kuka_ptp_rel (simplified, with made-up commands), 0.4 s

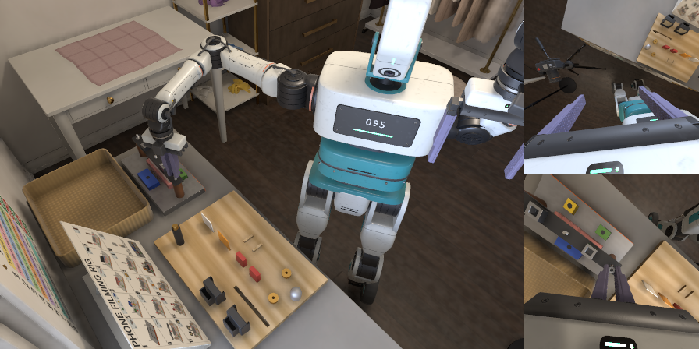R joints 87 115 -93 108 -90 84 -6, 231 -588 146, 0 0 -100, 3 100 0, 14. L joints 162 33 -117 90 147 -109 52, 325 183 536, 0 0 -100, 0 -100 0, 128. Torso joints 385. Base. Camera 915 -40 1052, -63 -22 -75, -32 95 -1

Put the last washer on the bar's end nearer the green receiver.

R: PTP_REL {A1 -0.28, A2 -0.12, A3 -0.74, A4 -0.07, A5 -0.18, A6 -0.98, A7 0.05}
R: GRIP(9.2)
